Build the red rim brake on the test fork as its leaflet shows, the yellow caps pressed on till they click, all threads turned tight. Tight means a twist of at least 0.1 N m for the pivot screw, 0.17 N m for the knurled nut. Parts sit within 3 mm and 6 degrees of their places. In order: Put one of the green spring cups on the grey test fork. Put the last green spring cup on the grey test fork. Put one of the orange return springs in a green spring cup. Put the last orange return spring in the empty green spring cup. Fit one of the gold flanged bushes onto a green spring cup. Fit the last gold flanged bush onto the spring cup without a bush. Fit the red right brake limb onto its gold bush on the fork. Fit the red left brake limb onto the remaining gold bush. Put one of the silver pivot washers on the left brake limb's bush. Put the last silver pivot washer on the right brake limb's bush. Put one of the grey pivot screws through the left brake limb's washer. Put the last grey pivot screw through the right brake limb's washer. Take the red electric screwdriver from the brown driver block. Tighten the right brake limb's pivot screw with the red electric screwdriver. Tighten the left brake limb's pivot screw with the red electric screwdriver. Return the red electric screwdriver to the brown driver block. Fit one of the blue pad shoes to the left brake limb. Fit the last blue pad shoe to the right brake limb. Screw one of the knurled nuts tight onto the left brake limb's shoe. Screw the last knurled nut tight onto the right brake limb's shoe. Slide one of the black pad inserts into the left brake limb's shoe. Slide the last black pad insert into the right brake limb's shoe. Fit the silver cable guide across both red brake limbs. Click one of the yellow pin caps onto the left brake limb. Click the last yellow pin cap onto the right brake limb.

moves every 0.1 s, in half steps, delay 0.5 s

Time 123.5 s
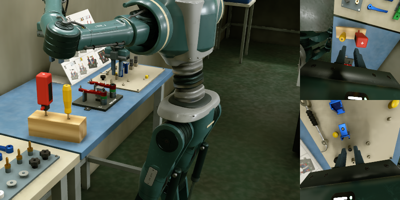C523 R471675746500600500593500463024e536587764 L430614604500600500407500537025e448575533

hold
hold
hold
hold
R500478500
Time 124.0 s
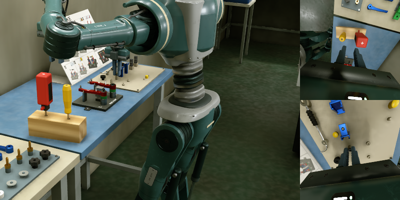C523 R471675746500600500593500463010e536587764 L430614604500600500407500537025e448575533

R500456500
R499436498e509464505
R500430494
R500434480
R500446465
R499464451
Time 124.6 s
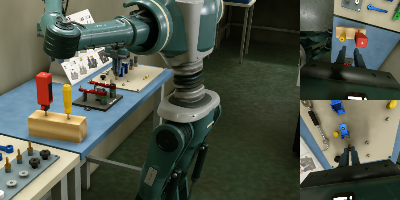C523 R471672746500600500593500463010e536586764 L429614604500600500407500537025e448575533

R500480437
R500492422
R499498409
R500502402
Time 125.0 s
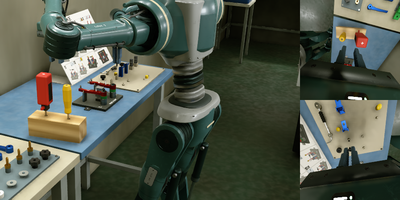C523 R471658743500600500593500463010e539579765 L430614604500600500407500537025e448575533

R500502396
R500500396e438498472
R498500399e436496466
R500500407
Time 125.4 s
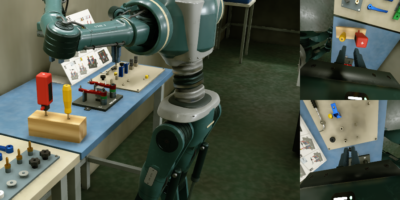C523 R470654728500600500593500463010e534577763 L430614604500600500407500537025e448575533

R501502419
R500506439
R499512457
R499518477
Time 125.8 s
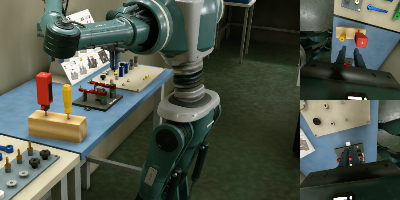C523 R470654703500600500593500463010e518577756 L430614604500600500407500537025e448575533

R499520492
R499516498
R500510500
hold
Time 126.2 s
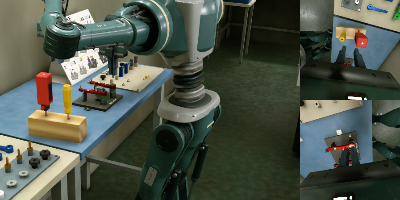C523 R470655690500600500593500463010e510579751 L429614604500600500407500537025e448575533

hold
hold
hold
hold
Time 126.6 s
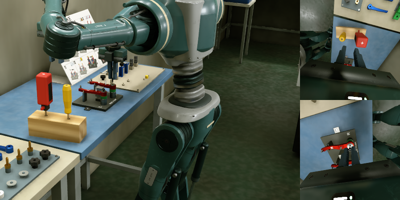C523 R470659688500600500593500463010e508581749 L430614604500600500407500537025e448575533

R500502500
R503506501
R503508501
R500506500
R500506500
R500506500
R500506500
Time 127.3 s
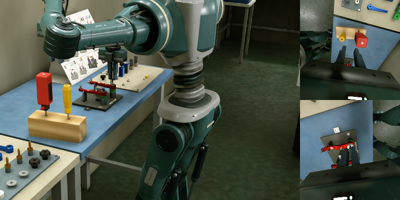C523 R470660688500600500593500463010e508582749 L430614604500600500407500537025e448575533

R500506500
R500506500
R500506500
R500508500
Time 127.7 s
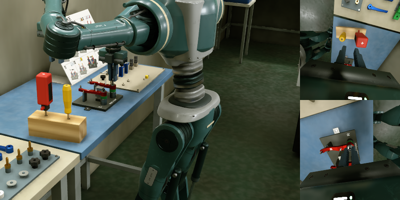C523 R470661688500600500593500463010e508582749 L429614604500600500407500537025e448575533

R500508500
R500506500
R500502500
hold
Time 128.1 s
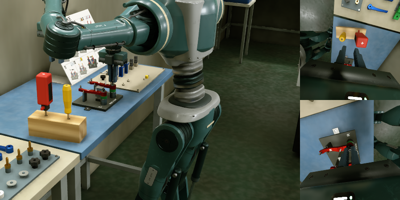C523 R470662689500600500593500463010e508583749 L430614604500600500407500537025e448575533

hold
R500502500500500500510
hold
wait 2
R500488500 L492500501500496500537
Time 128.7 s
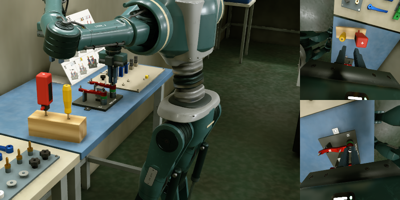C523 R470663688500600500593500463010e508584749 L430614604500600500407500537025e448575533

R500464500 L476500504498490501500
R502442506 L463500505498488501500
R504430516 L457502505500486500500
R510432533 L460506504500486500500
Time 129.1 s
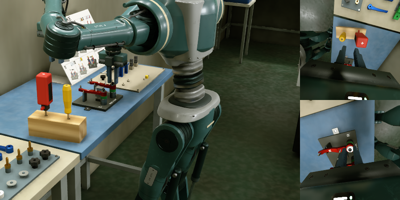C523 R470664688500600500593500463020e508584749 L430614604500600500407500537025e448575533

R515446552502500499500 L468512502500488500500
R520464568e562470539 L479516502500492500500
R522482582 L490518502
R525496589 L498516501
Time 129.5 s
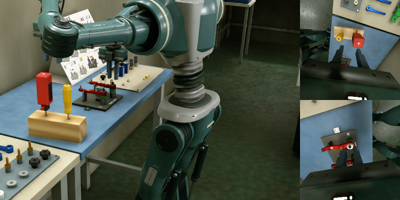C523 R470657689500600500593500463020e509580750 L425614605500600499405500532043e446575535

R529500599 L500510500
R529500605 L500504500
R530500607
R530500607e585498516
